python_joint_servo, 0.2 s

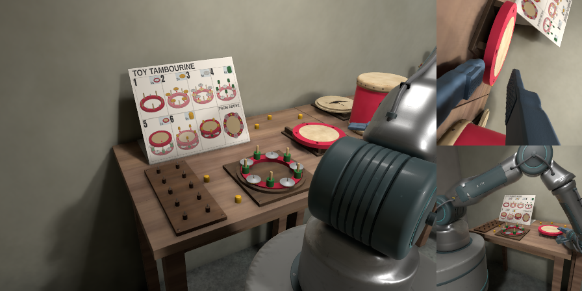R joints 61 60 90 77 88 -61, 508 -360 70, 76 64 -14, 10 9 99, 35. Torso joints 45. Camera -230 273 491, 85 -23 -48, -27 -96 -1
arm.servo_j([1.062, 1.041, 1.578, 1.337, 1.544, -1.064])
arm.gripper.move(0.035)
torso.move(0.045)

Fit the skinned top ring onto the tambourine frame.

arm.servo_j([1.062, 1.053, 1.572, 1.336, 1.540, -1.068])
